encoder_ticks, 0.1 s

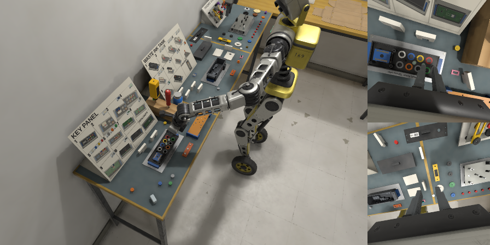R joints 107 59 -94 105 -81 96 -134, 436 -273 1097, 6 0 -100, 0 -100 0, 33. L joints 68 86 -87 60 109 -56 -33, 389 664 920, 32 0 -95, -1 -100 -1, 16. Torso joints 461. Base. Camera 27 1329 1960, 25 -57 -78, -90 -43 2
3260,2716,981,3240,1123,3137,527,33,2821,3028,1054,2730,3285,1409,1678,16,461,0,0,2048

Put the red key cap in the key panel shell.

3203,2645,966,3199,1051,3049,559,31,2834,3093,1074,2928,3174,1370,1850,16,461,0,0,2048
